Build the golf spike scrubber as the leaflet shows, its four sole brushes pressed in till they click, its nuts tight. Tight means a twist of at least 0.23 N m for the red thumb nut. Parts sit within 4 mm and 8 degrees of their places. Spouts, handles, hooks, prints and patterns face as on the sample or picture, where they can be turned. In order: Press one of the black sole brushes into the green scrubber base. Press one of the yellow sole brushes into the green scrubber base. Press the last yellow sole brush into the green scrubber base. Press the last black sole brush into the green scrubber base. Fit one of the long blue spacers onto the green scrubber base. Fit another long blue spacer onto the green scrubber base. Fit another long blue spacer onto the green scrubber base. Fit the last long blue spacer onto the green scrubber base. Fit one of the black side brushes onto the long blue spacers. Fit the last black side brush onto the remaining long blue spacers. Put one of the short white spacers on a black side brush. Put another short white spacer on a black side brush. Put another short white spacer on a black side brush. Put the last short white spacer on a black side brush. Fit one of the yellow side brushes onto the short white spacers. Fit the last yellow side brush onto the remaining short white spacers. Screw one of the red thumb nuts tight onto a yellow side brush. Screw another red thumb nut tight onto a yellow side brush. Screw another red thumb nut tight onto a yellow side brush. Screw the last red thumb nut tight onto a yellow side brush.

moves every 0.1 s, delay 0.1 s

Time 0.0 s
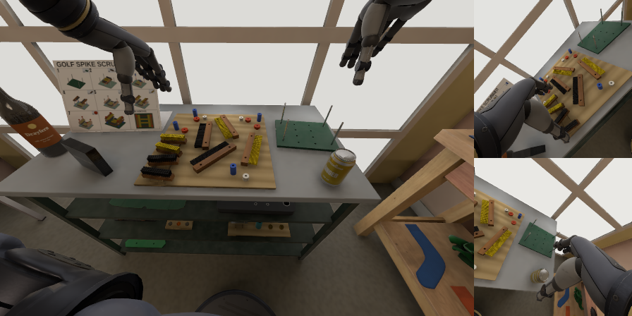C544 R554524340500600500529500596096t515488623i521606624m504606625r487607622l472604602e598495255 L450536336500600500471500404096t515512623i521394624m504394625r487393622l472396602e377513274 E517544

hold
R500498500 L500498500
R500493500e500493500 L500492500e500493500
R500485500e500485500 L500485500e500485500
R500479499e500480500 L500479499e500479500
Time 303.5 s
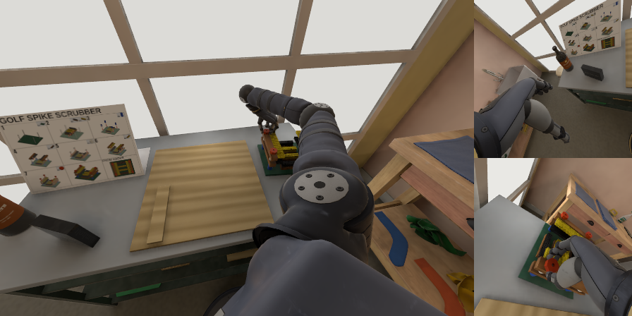C544 R534619421500600500600500501023t511528623i525564625m507568625r490543556l478542551e556563355 L382536224500600500579500439096t515512623i521394624m504394625r487393622l472396602e415513133 E448544

R501498497499488500500t500499500i500501500m500501500
R501498497500487500500t500498500i500502500m500502500
R501498497500490501500t501498500i500503500m500503500
R502490498500494501500t500498500i500504500m500504500
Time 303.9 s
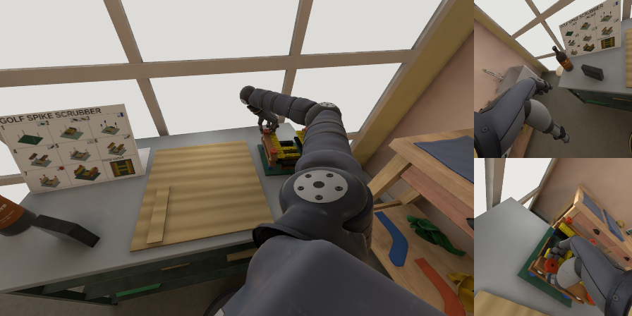C544 R534618421501600500599499517029t511524624i525566625m507570625r490543556l478542551e559562354 L382536224500600500579500439096t515512623i521394624m504394625r487393622l472396602e415513133 E448544

R502480499500496500500t501491500i500511500m500510500r500499504l500499503
R511473498500494500500t503488500i499512500r500499503
R524471495499489500500t503491500r500498506l501498506
R535474492499485500500t502497500r500499504l500499503
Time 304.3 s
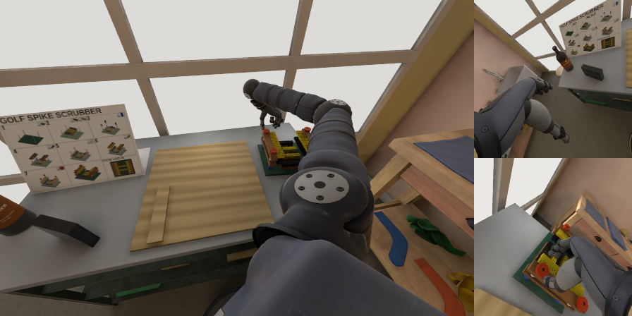C544 R538609420500600500597500526050t513514624i525578625m507579625r490542559l478541553e564559353 L382536224500600500579500439096t515512623i521394624m504394625r487393622l472396602e415513133 E448544

R540481490500483501500t501501500
R541485489500483501500r500500502l500500502e541481470
R539487490500483500500r500500502
R532489493500486500500r500500502
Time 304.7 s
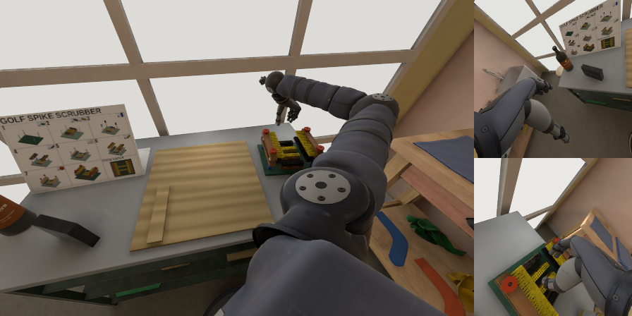C544 R555601416500600500587500549051t514514624i524580625m507580625r490541563l478540557e581551342 L382536224500600500579500439096t515512623i521394624m504394625r487393622l472396602e415513133 E448544

R523492495500490500500r500500502l501500502
R512496497500494500500
hold
R500500500r500500501
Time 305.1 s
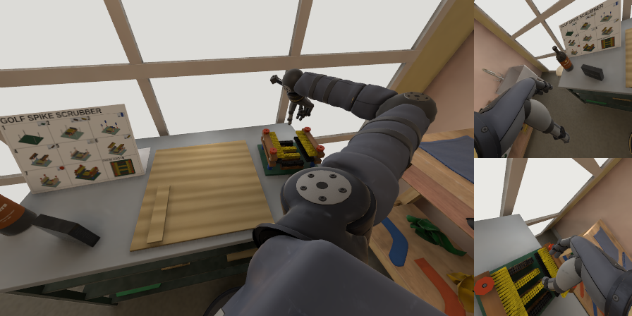C544 R564598414500600500580500560051t514514624i524580625m507580625r490541565l479540559e590546333 L382536224500600500579500439096t515512623i521394624m504394625r487393622l472396602e415513133 E448544

hold
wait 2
R500499499
R500499499
R500499499
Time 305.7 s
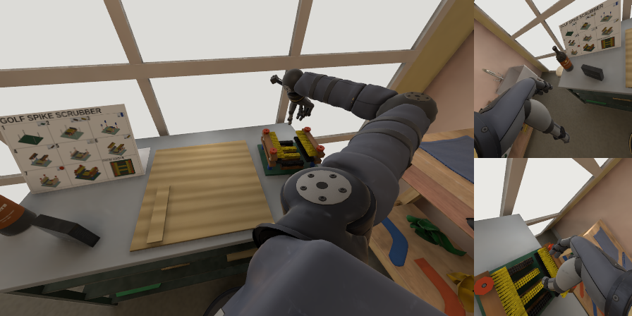C544 R564598414500600500580500560051t514514624i524580625m507580625r490541566l479540559e590546332 L382536224500600500579500439096t515512623i521394624m504394625r487393622l472396602e415513133 E448544

hold
hold
hold
hold
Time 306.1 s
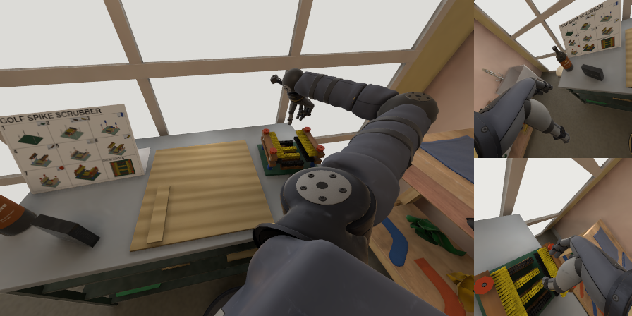C544 R564598414500600500580500560051t514514624i524580625m507580625r490541566l479540559e590546332 L382536224500600500579500439096t515512623i521394624m504394625r487393622l472396602e415513133 E448544

hold
hold
hold
hold
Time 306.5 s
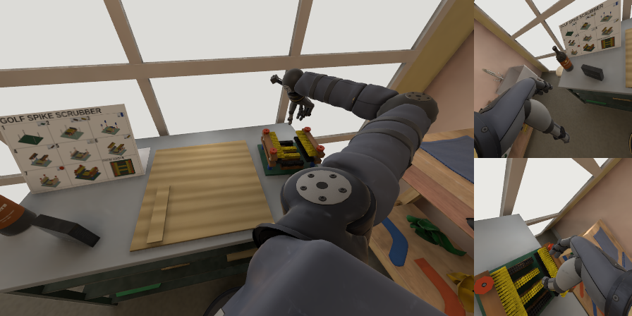C544 R564598414500600500580500560051t514514624i524580625m507580625r490541566l479540559e590546332 L382536224500600500579500439096t515512623i521394624m504394625r487393622l472396602e415513133 E448544

done
